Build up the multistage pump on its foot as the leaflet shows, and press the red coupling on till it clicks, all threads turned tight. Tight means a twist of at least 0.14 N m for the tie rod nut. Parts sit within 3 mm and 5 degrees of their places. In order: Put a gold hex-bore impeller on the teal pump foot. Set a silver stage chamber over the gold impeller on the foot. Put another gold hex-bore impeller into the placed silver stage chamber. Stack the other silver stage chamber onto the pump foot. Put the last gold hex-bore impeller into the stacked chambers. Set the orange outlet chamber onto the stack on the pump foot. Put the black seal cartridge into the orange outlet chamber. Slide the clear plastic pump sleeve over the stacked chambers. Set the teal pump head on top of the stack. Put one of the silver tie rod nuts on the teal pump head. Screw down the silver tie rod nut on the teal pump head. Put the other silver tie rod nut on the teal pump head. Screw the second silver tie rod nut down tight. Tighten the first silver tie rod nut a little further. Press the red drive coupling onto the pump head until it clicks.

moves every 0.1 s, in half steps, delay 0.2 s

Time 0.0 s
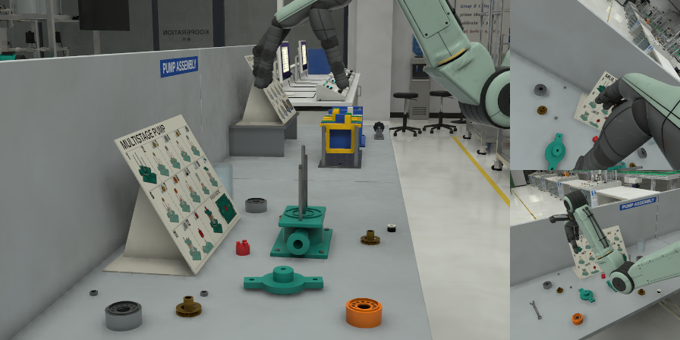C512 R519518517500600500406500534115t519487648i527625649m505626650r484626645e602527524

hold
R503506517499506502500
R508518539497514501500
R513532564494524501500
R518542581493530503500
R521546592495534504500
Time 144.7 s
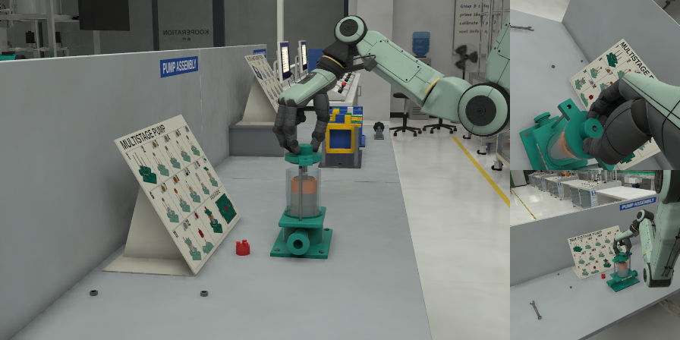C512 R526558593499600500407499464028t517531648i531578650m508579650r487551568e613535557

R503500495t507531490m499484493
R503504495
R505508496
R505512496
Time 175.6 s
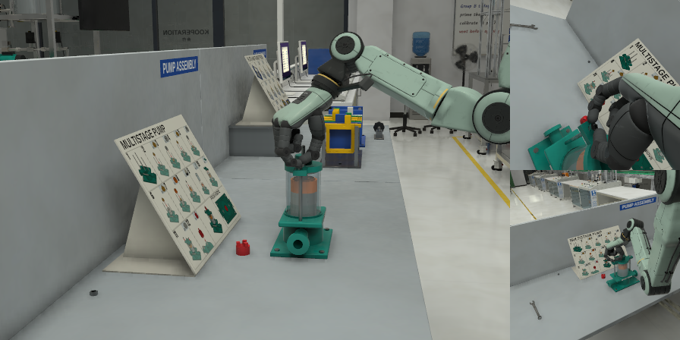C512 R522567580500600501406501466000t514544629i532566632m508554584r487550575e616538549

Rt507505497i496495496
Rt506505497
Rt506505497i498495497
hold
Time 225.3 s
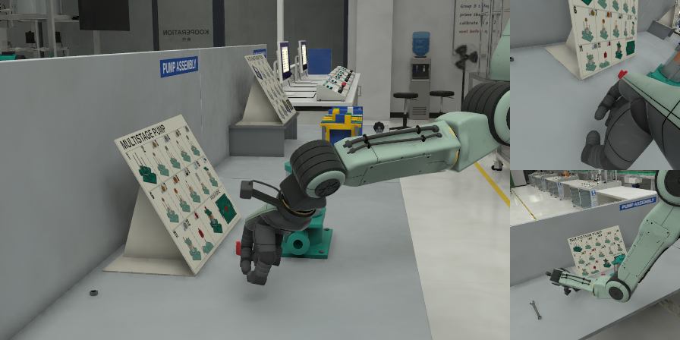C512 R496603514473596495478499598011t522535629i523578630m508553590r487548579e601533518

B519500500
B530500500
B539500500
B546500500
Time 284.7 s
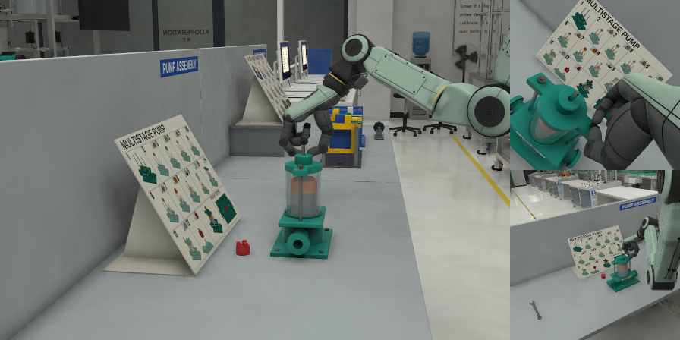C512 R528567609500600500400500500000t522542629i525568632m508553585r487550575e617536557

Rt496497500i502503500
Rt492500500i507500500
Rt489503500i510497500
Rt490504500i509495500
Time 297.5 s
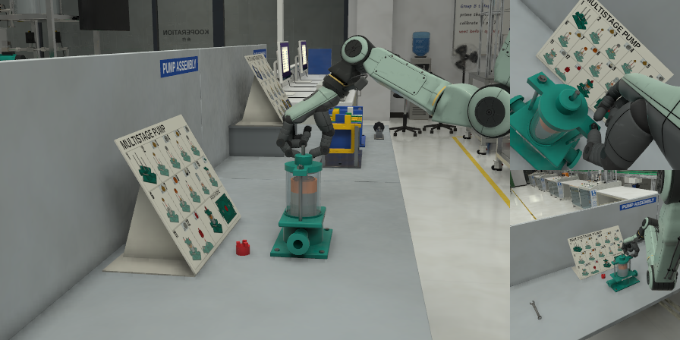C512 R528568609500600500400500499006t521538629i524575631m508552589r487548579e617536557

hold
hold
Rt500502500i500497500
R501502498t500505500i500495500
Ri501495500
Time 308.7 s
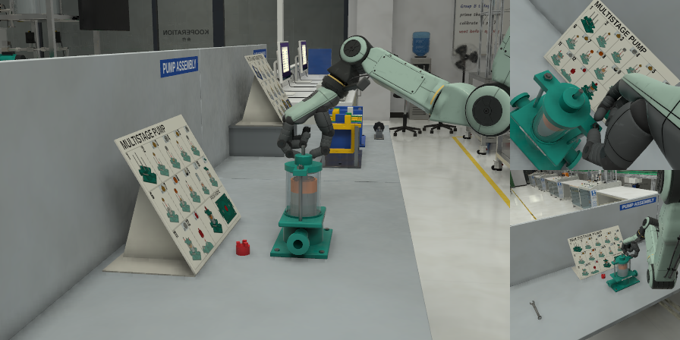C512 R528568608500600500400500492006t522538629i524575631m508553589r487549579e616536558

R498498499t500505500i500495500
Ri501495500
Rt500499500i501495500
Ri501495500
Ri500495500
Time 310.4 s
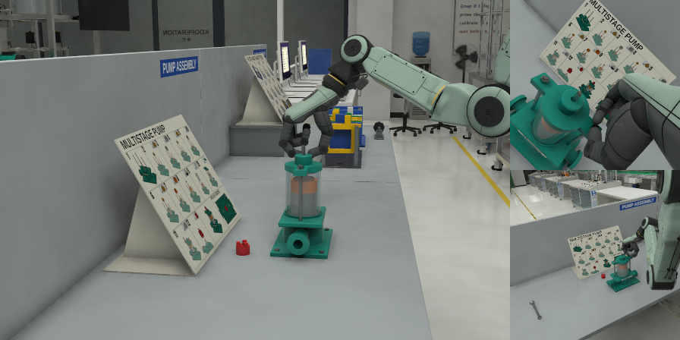C512 R528568608500600500400500498000t521541629i524568631m508552583r487550573e617536557

R500502500500506500500t502511495r500500499
R500502500500506500500i502489494
R502502501500508500500t502512494m500500501r500499500
R502502501500508500500i502488494
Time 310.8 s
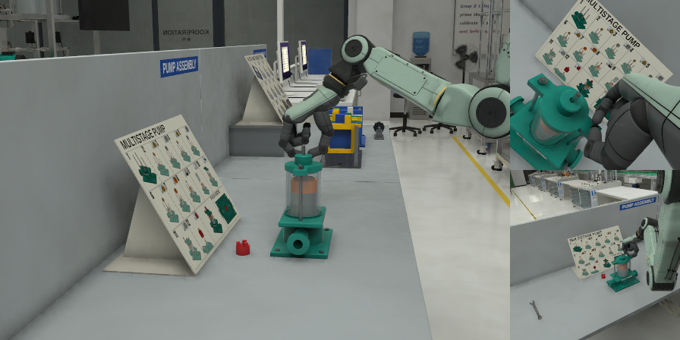C512 R528568608500600500400500502000t521541629i525568631m508553580r487550572e617536556

R500502500500508500500t502513494i501487493r500500501
R500502500500508500500t502513493
R502502501501508498500
R501502503501508498500t504515492i503486491
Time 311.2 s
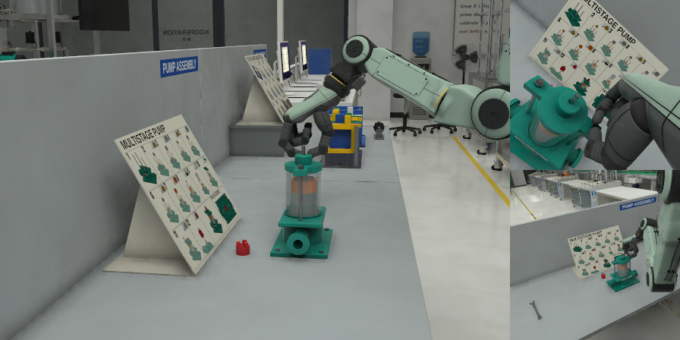C512 R528568608500600500400500508000t521541629i524568631m508553581r487550572e618537555

R501502503500510500500
R502502501500510500500
R502502501500510500500t503517491i503484491m500500499r500500499
R502502501500510500500
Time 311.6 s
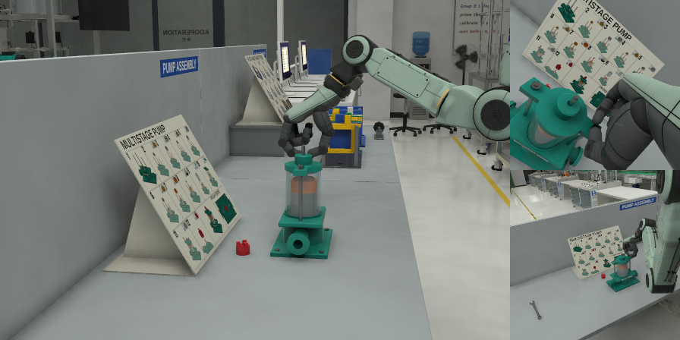C512 R528568608501600500401501515000t521542629i524568631m508553581r487550572e618537554

R502502501500510500500t504518491i503484490
R501502498500510500500
R500502500500512500500t504518490i503482489m500500499r500501499
R502502501500512500500
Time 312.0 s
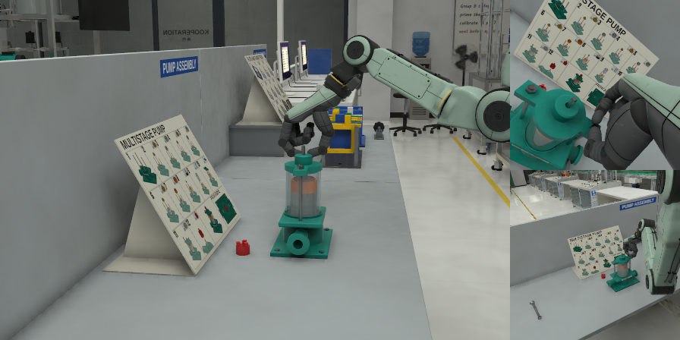C512 R528568608500600500403500522000t521542629i524568632m508553580r487550572e619538553

R502502501500510500500t504520489i504481488m500500499
hold
Rt504521488i504480487m500500499r500500499
hold
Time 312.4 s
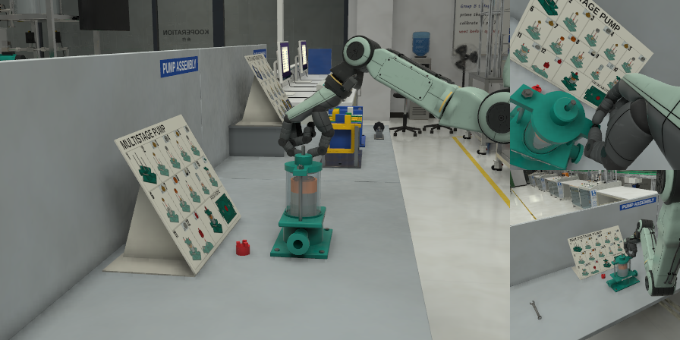C512 R528568608500600500405500530000t521542629i525568632m508553579r487551571e620538551

Rt504522487i504479486m500500499r500500499
R500502500500504500500
R500502500500512500500
R502502501500518500500t505523486i505478485m500500499r500500499
R502502501500520500500
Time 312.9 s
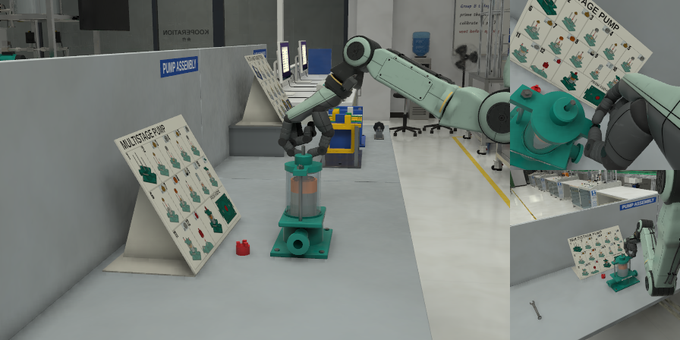C512 R528568608500600500405500531000t521542629i525568632m508553578r487551570e620538551

R502502501500520500500t505524485i505477484
R502502501500520500500
R502502501500522500500t506525484i506476483m500501499r500501499
R502502501501522498500
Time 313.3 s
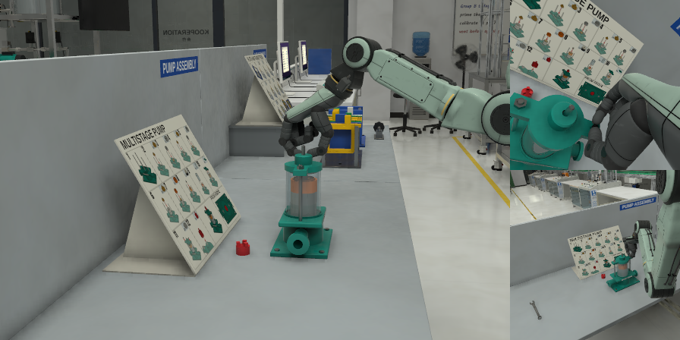C512 R528568608500600500411500546000t521542629i525568632m508553577r487551569e621539549

R502502501501520498500
R502502501500520500500
R502502501500520500500
R502502501500514500500
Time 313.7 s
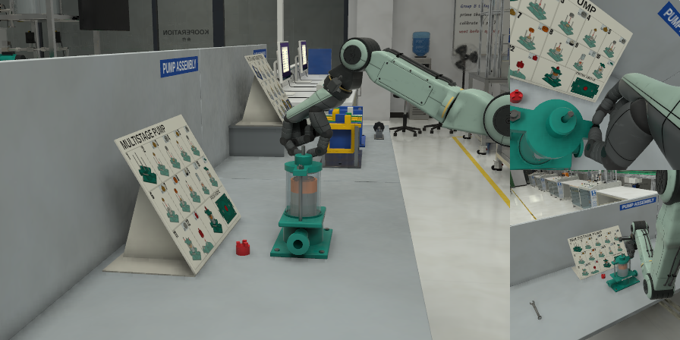C512 R528568608501600500418501558000t521542629i524568632m508554576r487552568e621539547

R502502501500508500500
R502502501500508500500
R502502501500508500500
R502502501500508500500
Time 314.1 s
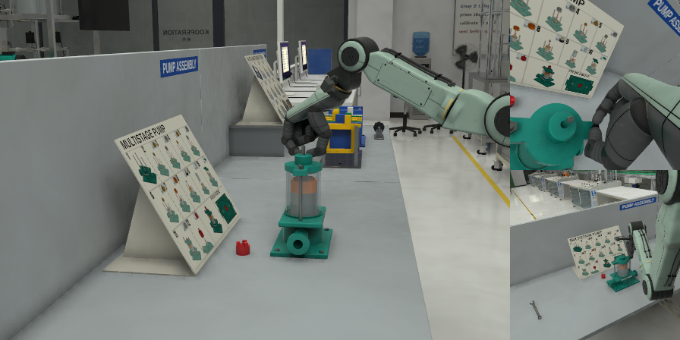C512 R528568608500600500425500566000t521542629i524568632m508554576r487552568e621539547

R502502501500508500500
R500500500500498500500
hold
hold
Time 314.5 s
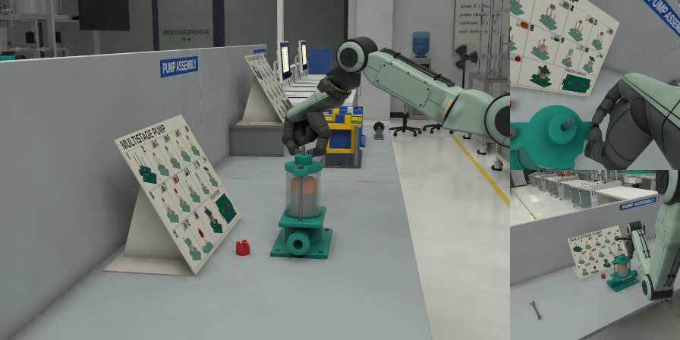C512 R528568608500600500429500570000t521542629i524568632m508554576r487552568e621539546

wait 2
Rt505520488i504481488
Rt501507497i501493497
Rt500499500i500501500
hold
Rt500498500
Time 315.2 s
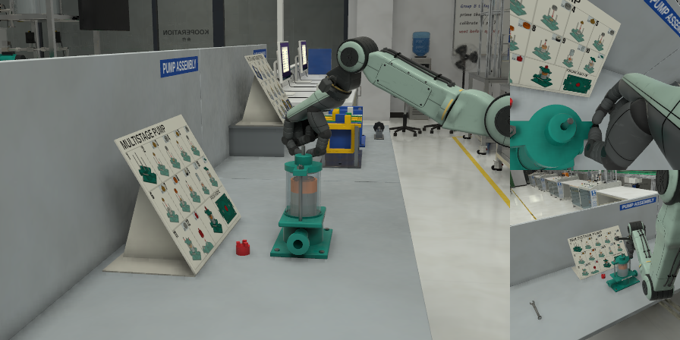C512 R528568608500600500427500568000t521542629i525568632m508554576r487552568e621539546

Ri500502500
Rt500497500i499504500m500500501r500499501
Ri499505499m500499506r500498505
Rt501499500m500498509r500497508
Ri500501499m500498509r500498508
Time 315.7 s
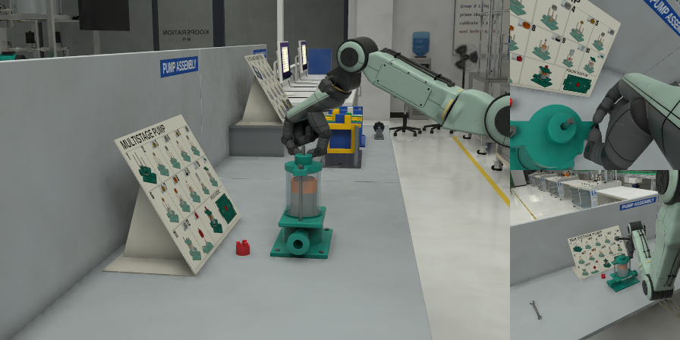C512 R528568608500600500427500568005t521539629i524572632m508554578r487551570e621539546

Rt501501500m499500506r500499506
Rm499500504
Rr500500502
hold
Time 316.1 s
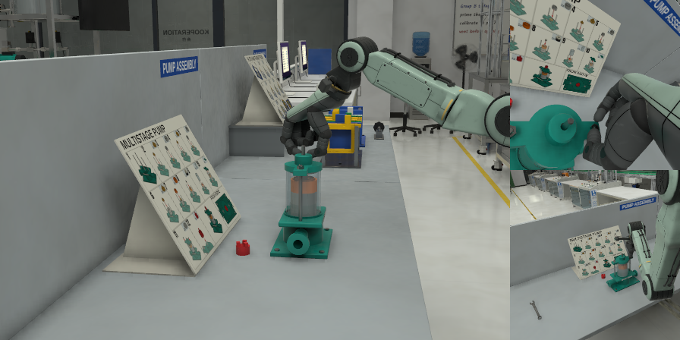C512 R528568608500600500427500568005t522539629i524574631m508552587r487548578e621539546

Rr500500501
Rt500499500i500501500
R500500500500492500500
R500500500500482500500
R500500500500472500500
R500500500500466500500
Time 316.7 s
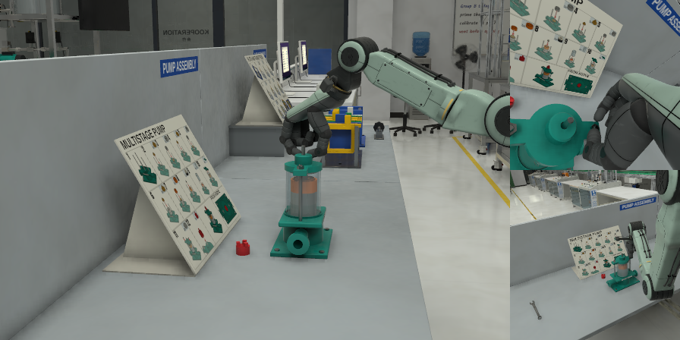C512 R528568608500600500424500565006t522539629i524575631m508552589r487548580e621539547

R502500501500464500500
R500498500500464500500
R500498500499462502500
R500500500499462502500
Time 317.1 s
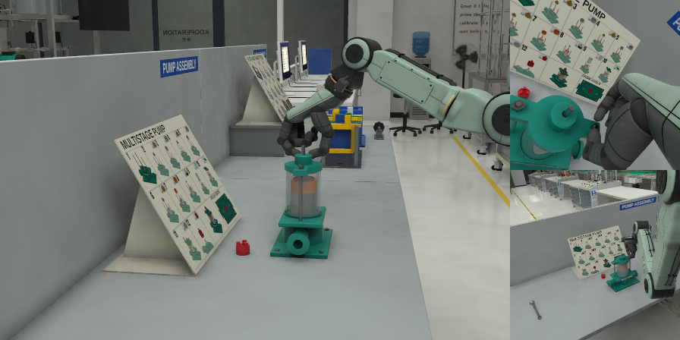C512 R528568608501600500410500544006t522538629i524575631m508552589r487548580e621539549

R500500500500464500500
R500500500500464500500
R501500498498462499500
R500500500498462499500
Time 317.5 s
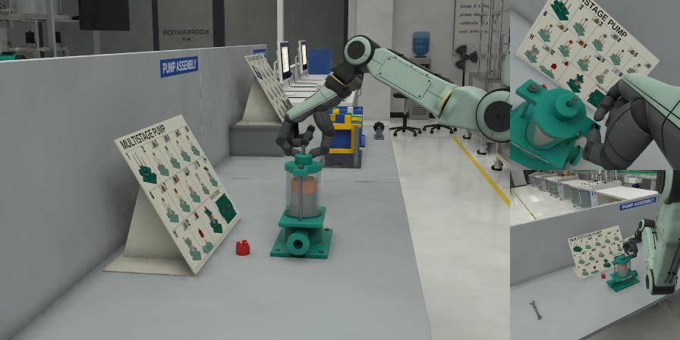C512 R528568608500600501401500516006t522538629i524575631m508552589r487548580e619538552

R500500500500464500500
R500500500500464500500
R500500500497462501500
R500500500497462501500
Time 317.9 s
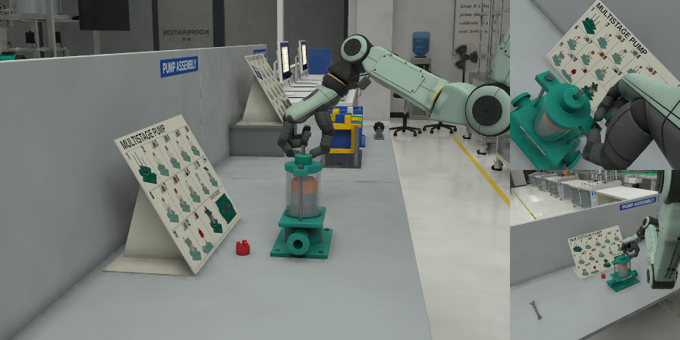C512 R528568608500600501401500484006t522538629i524575631m508552589r487548580e615535559

R500500500500466500500
R500502500500472500500
R501502498500480500500
R501502498500488500500
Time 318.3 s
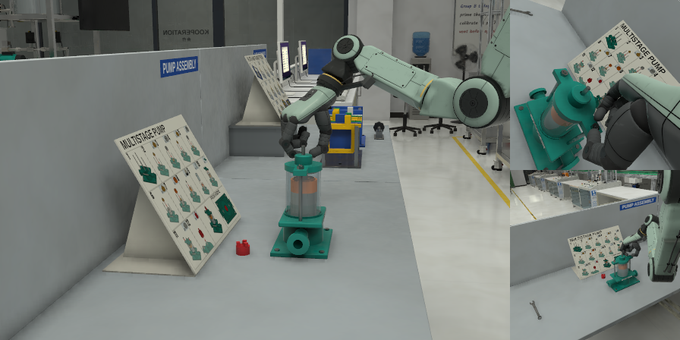C512 R528568608500600500408500461006t522538629i524575631m508552589r487548580e612532564

R498500499498494499500
hold
R500500500500500500500
hold
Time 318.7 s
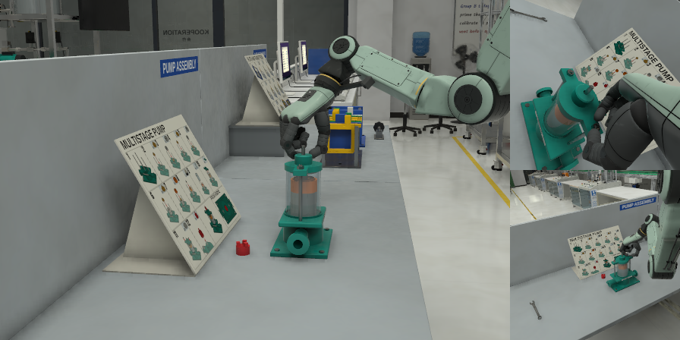C512 R528568608500600500412500453006t522538629i524575631m508552589r487548580e610531566

hold
hold
R497500501t500502500i500498500
Rt500505500i500495500
hold
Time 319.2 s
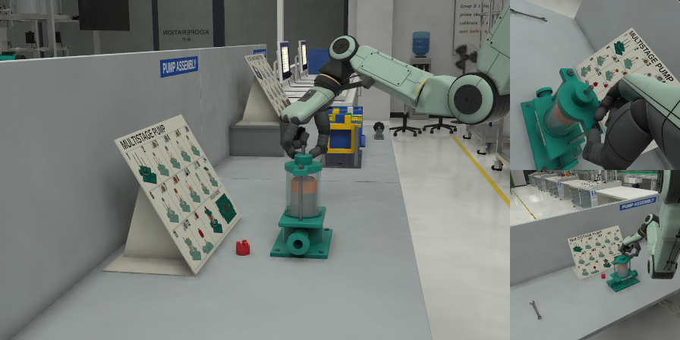C512 R528568608500600500412500453006t522538629i524575631m508552589r487548580e610531566

Rt501500500i501495500
Ri501495500
Rt500498499i500497500
R500500500t500504498i500497498m500500499r500500499
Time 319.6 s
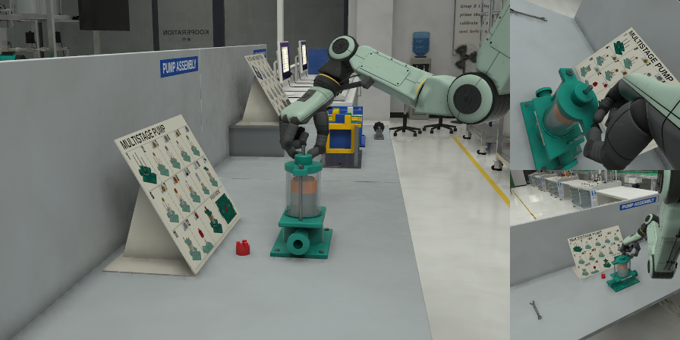C512 R528568608500600500412500453001t522541629i524570631m508552589r487548580e610531566

Rt500506498i500496498m500500498r500500498
hold
R500500500500502500500i501496498m500500498r500500498
R500500500i501495497
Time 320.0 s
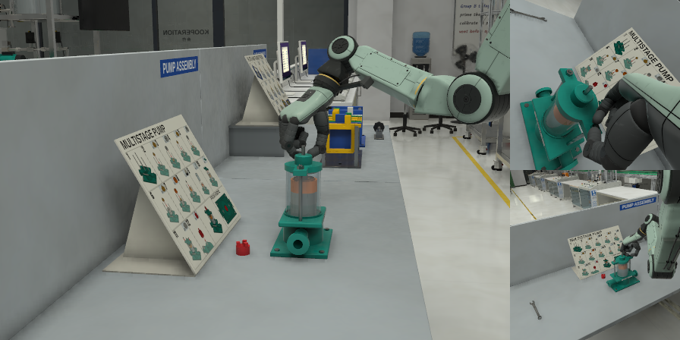C512 R527568608500600500412500453000t522541629i524568631m508552588r487548579e610531566

R500500500500502500500t501506497i501494497m500500498r500501498
R500500500500502500500t501507497i501493497m500500497r500501497
R500500500500502500500i501493496m500500497r500500497
R500500500500502500500t501508496m500500497r500501497
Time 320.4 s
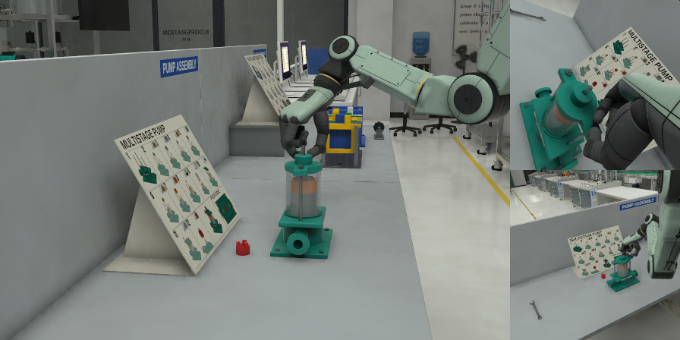C512 R528568608500600500411500454000t522541629i524568631m508552586r487549576e610531566

R500500500500502500500t501509496i501492496m500501497r500501497
R500500500500502500500
R500500500500502500500t502510495i502491495m500501498r500500498
R500500500500504500500
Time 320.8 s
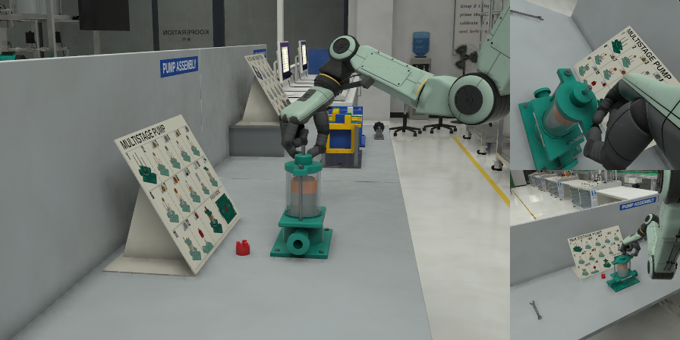C512 R528568608500600500410500456000t522541629i524568631m508552582r487550572e610531566

Rt502511494i502490494m500500498r500501498
R500500500500504500500
Rt502512494i502489494m500500498
R500500500500504500500
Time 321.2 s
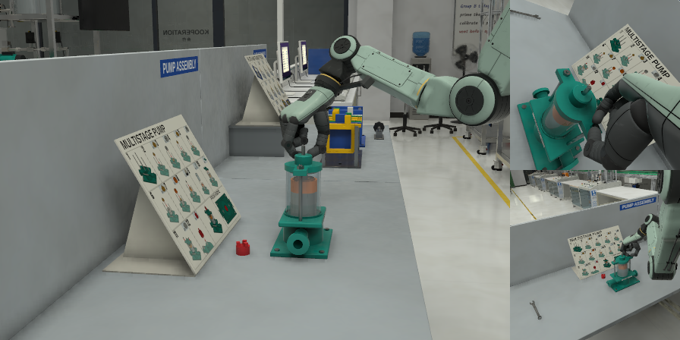C512 R528568608500600500409500458000t522542629i525568631m508553579r487551570e611532565

Rt502513493i502488493m500501498r500500498
R500500500500504500500
hold
R500500500500504500500
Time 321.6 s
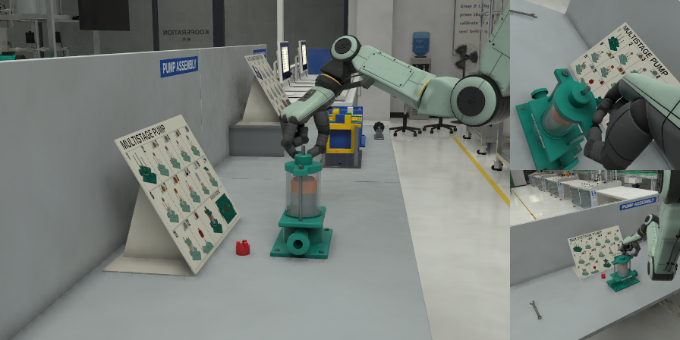C512 R528568608500600500408500460000t521542629i524568631m508554577r487551569e611532565

R500500500500504500500
R500500500500504500500
R500500500500506500500
hold
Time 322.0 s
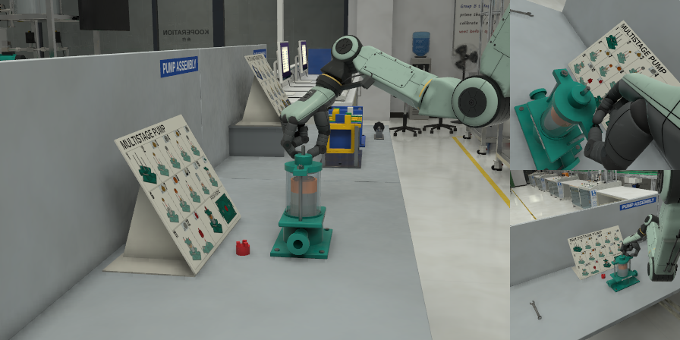C512 R528568608500600500407500463001t521542629i524568631m508554577r487551567e612532564

R500500500502504501500
R500500500500506500500
Rt504513493m500500499r500501500
hold
